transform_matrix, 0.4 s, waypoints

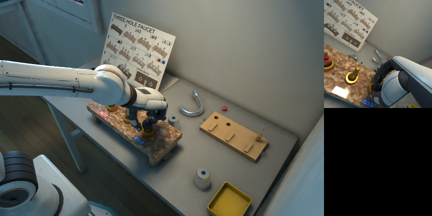R 483 -92 140, 0 0 -100, 99 -10 0, 42, tips 21 35 177, 34 98 178, 9 98 178, -14 57 92, -31 56 83. Base. Camera 86 -519 777, 54 47 -70, 66 -76 -1
matrix: 0.102 0.995 -0.004 0.483 0.995 -0.102 0.005 -0.092 0.004 -0.005 -1.000 0.140; gripper: 0.042; thumb: 0.021 0.035 0.177; index: 0.034 0.098 0.178; middle: 0.009 0.098 0.178; ring: -0.014 0.057 0.092; little: -0.031 0.056 0.083
base: 0.000 0.000 0.000

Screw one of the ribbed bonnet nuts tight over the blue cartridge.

matrix: 0.102 0.995 -0.003 0.469 0.995 -0.102 0.003 -0.082 0.003 -0.003 -1.000 0.140; ring: -0.014 0.057 0.093; little: -0.030 0.055 0.084
